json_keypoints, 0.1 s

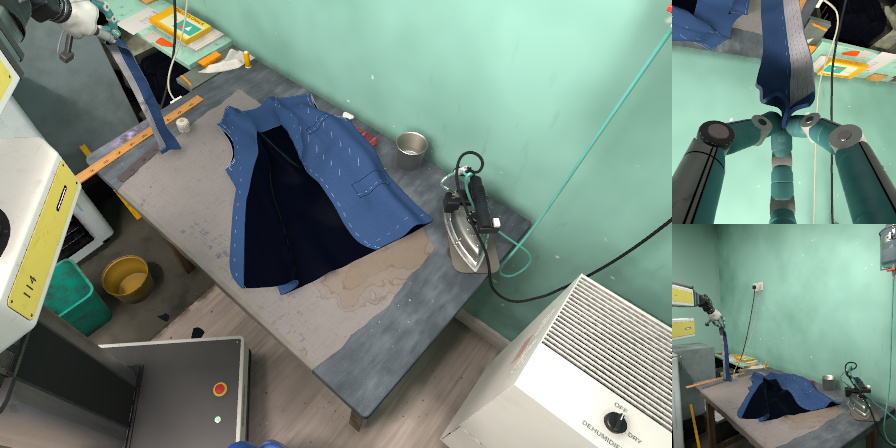R 114 642 1247, 26 65 -71, -61 68 40, 0, tips 0 -10 146, 5 6 145, -5 0 142. Camera 568 -354 1840, 5 56 -83, 100 -7 1
{"arm": {"points": [82.0, 563.6, 1332.3, 119.8, 635.2, 1243.2, 107.6, 648.8, 1251.2], "thumb": [0.0, -10.1, 146.1], "index": [5.3, 6.0, 145.4], "middle": [-4.9, 0.5, 142.4]}}

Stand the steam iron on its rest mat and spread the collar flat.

{"arm": {"points": [81.9, 563.4, 1331.9, 120.0, 635.0, 1242.8, 107.4, 649.0, 1251.1], "thumb": [0.0, -3.3, 142.7], "index": [-2.5, -1.0, 139.7], "middle": [-0.1, 0.7, 140.3]}}
